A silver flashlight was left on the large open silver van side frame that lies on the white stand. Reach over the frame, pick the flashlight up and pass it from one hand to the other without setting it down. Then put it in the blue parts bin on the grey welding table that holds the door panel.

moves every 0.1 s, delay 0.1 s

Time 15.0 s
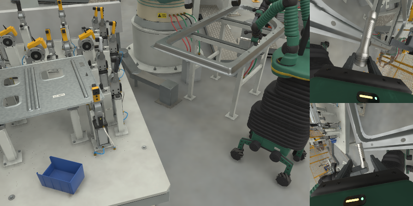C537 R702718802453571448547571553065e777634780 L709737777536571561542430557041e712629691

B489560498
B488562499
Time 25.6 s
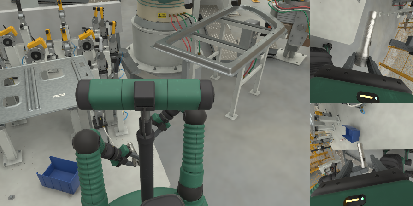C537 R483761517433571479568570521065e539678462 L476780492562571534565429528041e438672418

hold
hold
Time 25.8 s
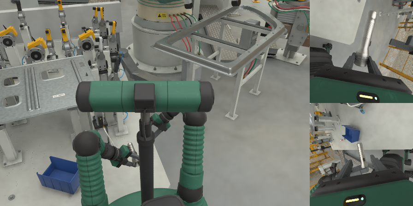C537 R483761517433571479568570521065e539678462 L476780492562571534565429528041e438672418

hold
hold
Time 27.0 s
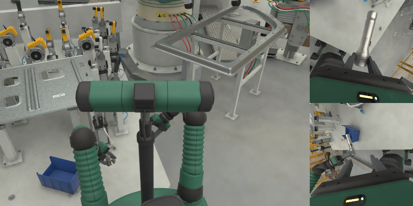C537 R483761517433571479568570521065e539678462 L432791504538587532564451559041e431677430

L449511513494490508500
R500498498 L449510513494490508500
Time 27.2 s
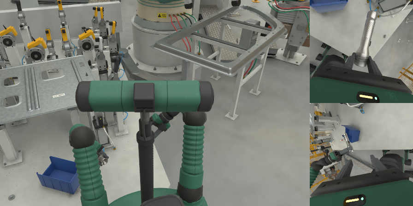C537 R483761517433571479568570521065e539678462 L421794506531591529562458566041e429680434

L449510513494490508500
L449510513494490508500
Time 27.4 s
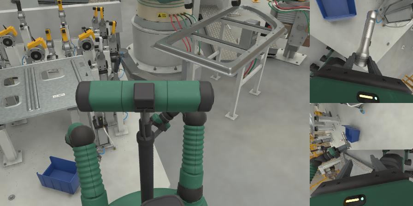C537 R483761517433571479568570521065e539678462 L410796509524594526559465573041e427683439

L449510513495489508500e496521526
L450510513495489507500
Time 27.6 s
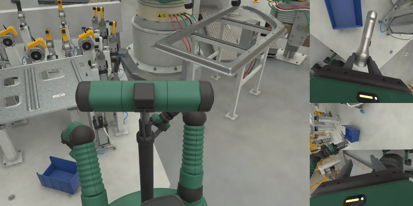C537 R482761517433571479568570521065e539678462 L399799511517596523554471579041e426688444

L450510513494490508500
L449510513494490508500
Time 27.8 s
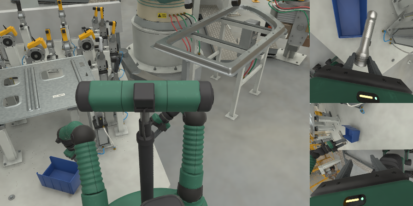C537 R482761517433571479568570521065e539678462 L388801514511598519549478584041e424693450

L450511513495490508500
L451514512494490508500
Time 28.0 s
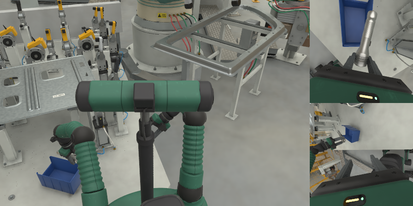C537 R482761517433571479568570521065e539678462 L377804517504599515544485589041e421700455

L459523510494489508500
L470531507494489509500
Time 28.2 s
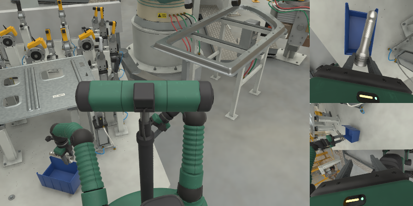C537 R482761517433571479568570521065e539678462 L368809519498600509537492593041e418709460

L484529504496492507500
L494522501497495505500
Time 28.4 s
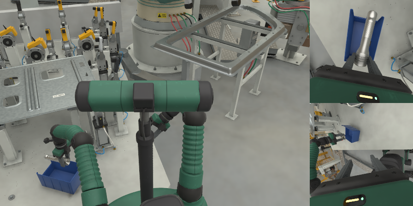C537 R482761517433571479568570521065e539678462 L363816520493600504531498595041e418717464

L499511499499497503500
hold
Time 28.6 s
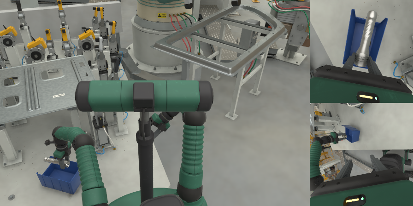C537 R482761517433571479568570521065e539678462 L363820520490600503528500596041e418719465

hold
hold
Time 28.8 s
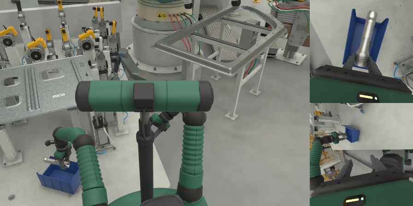C537 R482761517433571479568570521065e539678462 L363820520490599503528500596041e418719465

hold
hold
L501497500
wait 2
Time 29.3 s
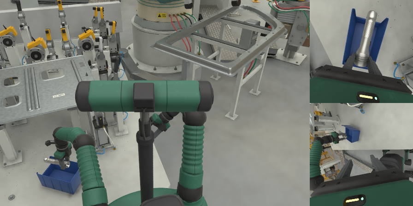C537 R482761517433571479568570521065e539678462 L363819520490599503528500596041e418719465

hold
L501511499
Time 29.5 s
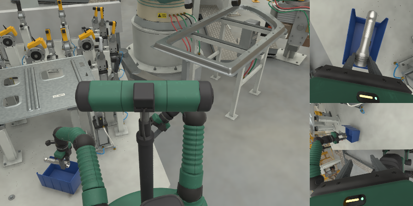C537 R482761517433571479568570521065e539678462 L363819520490599503528500596041e418719465

L502525499
L502536499500500501500
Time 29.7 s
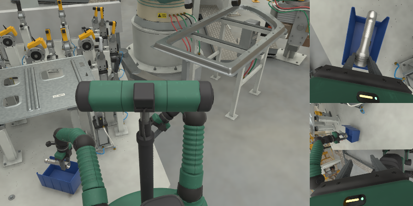C537 R482761517433571479568570521065e539678462 L364825520491600503528500596041e418723466

L502540499
L502542499
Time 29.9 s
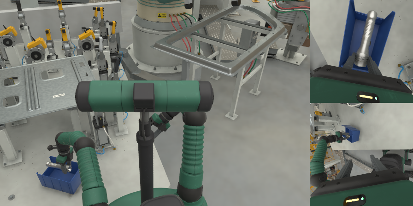C537 R482761517433571479568570521065e539678462 L364834520490600502528501596041e417728467

L501541499
L500536499
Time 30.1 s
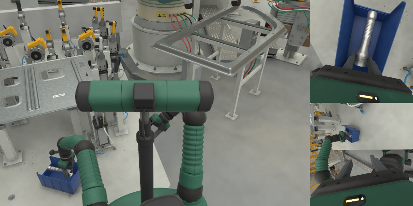C537 R482761517433571479568570521065e539678462 L364844520490599502528501596041e416735468

L500531499
L500523500
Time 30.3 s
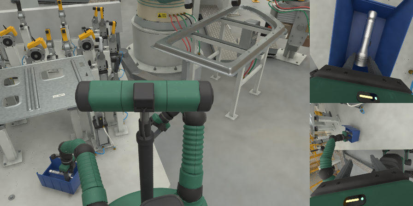C537 R482761517433571479568570521065e539678462 L364851520490599502528501596041e414740468

L500517499
L501513499
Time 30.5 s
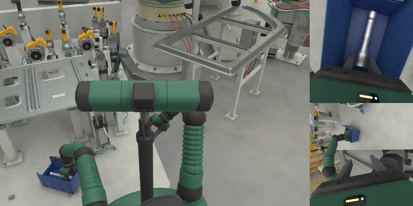C537 R482761517433571479568570521065e539678462 L364855520490599502528501596041e414744468

L501511499
L500506500
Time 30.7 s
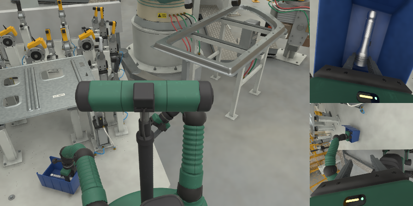C537 R482761517433571479568570521065e539678462 L364858520490599502528500596041e413746468

hold
hold
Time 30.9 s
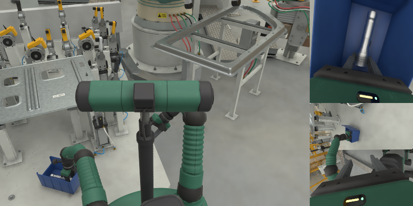C537 R483761517433571479568570521065e539678462 L364859520490599503528500596041e413747468

hold
L501500499500500500524
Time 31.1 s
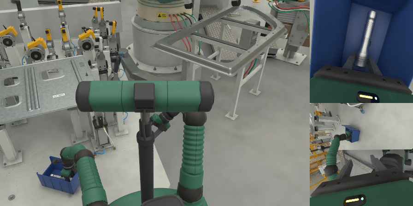C537 R483761517433571479568570521065e539678462 L364859520489599503528500596041e413747468

hold
hold
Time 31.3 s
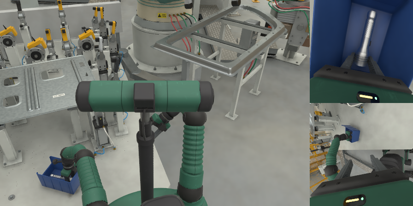C537 R482761517433571479568570521065e539678462 L364859520489599503528500596062e413747468

hold
L500491498
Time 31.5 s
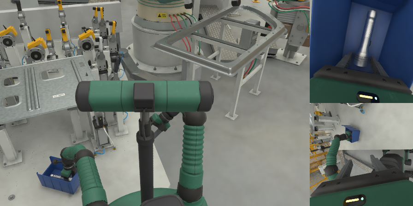C537 R482761517433571479568570521065e539678462 L364859520489599503528500596065e413747468

L500479499
L501465499e508476502
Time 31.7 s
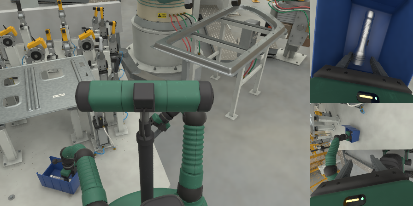C537 R482761517433571479568570521065e539678462 L364855520489599503528500596065e414743468

L501454499
L500448499
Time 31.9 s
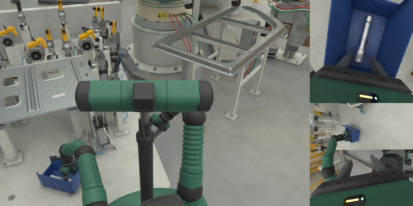C537 R482761517433571479568570521065e539677462 L364846520489599503528500596065e416736469

L500447498
L500447498
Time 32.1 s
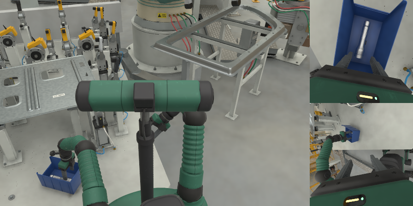C537 R482761517433571479568570521065e539678462 L364835520489599504528500596065e418728468

L501447498
L501447499
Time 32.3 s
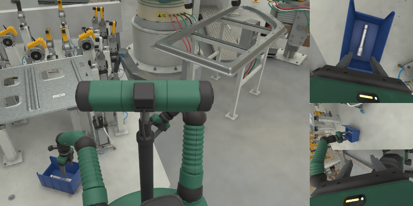C537 R482761517433571479568570521065e539678462 L364824520489599503528500596065e419721466

L500449499
L499456498
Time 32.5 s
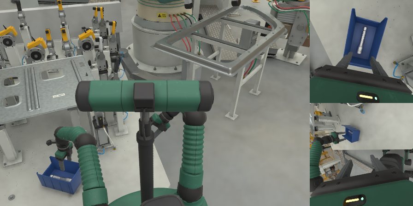C537 R482761517433571479568570521065e539678462 L364813520489599503528500596065e420715464

L500466498
L500479499
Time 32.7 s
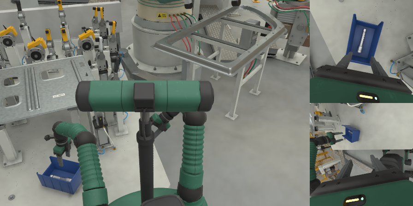C537 R482761517433571479568570521065e539678462 L364806519489599503528500596065e421712462

L500491499
L500497499
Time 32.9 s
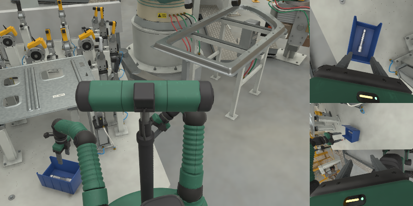C537 R483761517433571479568570521065e539678462 L364804519489599503528500596065e421711462

hold
hold
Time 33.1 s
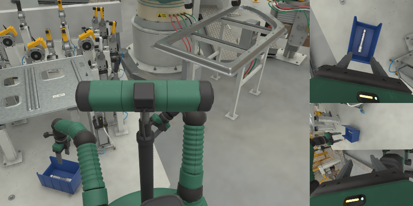C537 R482761517433571479568570521065e539678462 L364804519489599503528500596065e421711462

hold
hold
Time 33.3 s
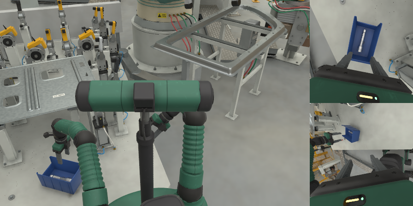C537 R482761517433571479568570521065e539678462 L364804519489599503528500596065e421711462

L500499499
hold
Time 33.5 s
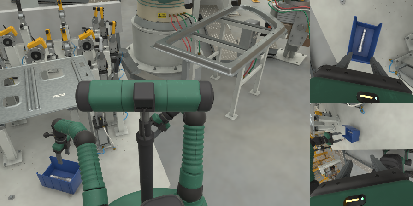C537 R482761517433571479568570521065e539678462 L364804519489599503528500596065e421711462

L500499499
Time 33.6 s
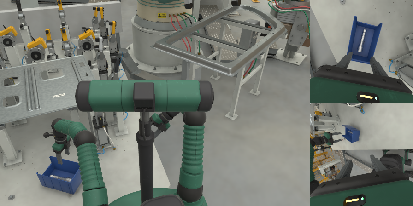C537 R482761517433571479568570521065e539678462 L364804519489599503528500596065e421711462

hold
hold
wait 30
done
